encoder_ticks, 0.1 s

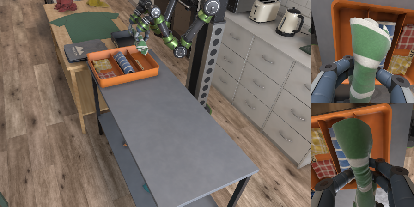R joints -24 21 129 -14 -107 -163, 512 -51 232, 6 9 -99, -100 2 -6, 5, tips 0 -12 143, 12 13 145, -12 8 144. L joints -21 20 130 -13 -108 -164, 510 70 233, 7 -9 -99, 100 3 6, 4, tips 0 11 143, 12 -6 144, -12 -13 145. Torso joints 608. Base. Camera 1134 1595 1083, -34 -67 -65, -91 41 5
1779,2288,3513,1891,831,199,5,0,-12,143,12,13,145,-12,8,144,1805,2280,3530,1905,825,186,4,0,11,143,12,-6,144,-12,-13,145,608,0,0,2048

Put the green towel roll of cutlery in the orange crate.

1778,2288,3513,1893,830,198,0,0,10,132,12,-5,138,-12,-4,139,1804,2278,3531,1901,827,186,0,0,-8,132,12,5,138,-12,5,138,608,0,-7,2047
